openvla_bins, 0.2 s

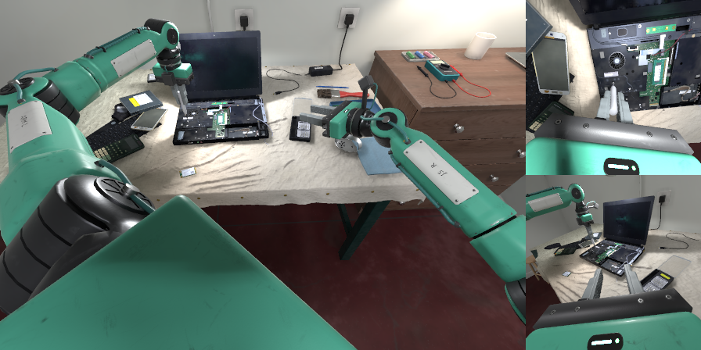R 127 -168 656, -72 -32 62, 67 -56 49, 40. L -280 -258 835, 2 66 75, 98 13 -14, 12. Camera 578, 0 -65 -76

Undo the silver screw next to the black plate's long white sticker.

128 128 128 128 128 128 94 128 129 129 127 82 77 1
